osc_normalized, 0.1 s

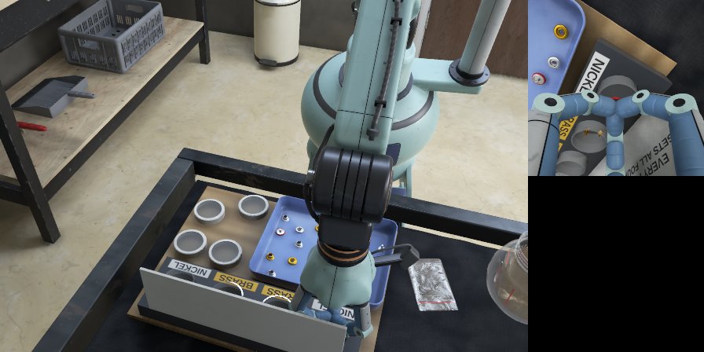R 577 -57 57, 1 0 -100, 99 -17 1, 0, tips 0 -8 131, 6 4 130, -7 3 131. Base. Camera 982 -84 668, -74 -12 -66, -16 99 0

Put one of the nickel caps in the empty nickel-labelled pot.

[-0.003, -0.001, 0.006, 0.000, 0.000, 0.000, 0.98, 0.000, -0.019, 0.006, 0.022, 0.013, 0.010, -0.022, 0.012, 0.010, 0.000, 0.000, 0.000]
